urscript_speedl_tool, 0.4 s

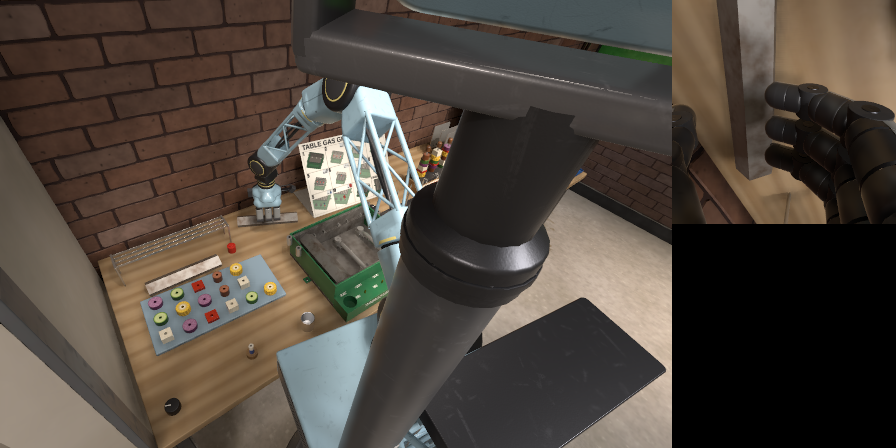R -182 882 969, -3 99 14, 21 15 -97, 63, tips 0 -92 175, 30 -6 165, 0 -6 166, -30 -6 165. Base. Camera 947, 6 68 73, 100 -9 0

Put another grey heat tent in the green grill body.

speedl(in_tool([-0.004, 0.016, 0.110, 0.00, 0.00, 0.00]), a=5)
rq_move(150)
set_thumb([0.000, 0.000, 0.000])
set_index([0.000, 0.000, 0.000])
set_middle([0.000, 0.000, 0.000])
set_ring([0.000, 0.000, 0.000])
set_base([0.000, 0.000, 0.000])
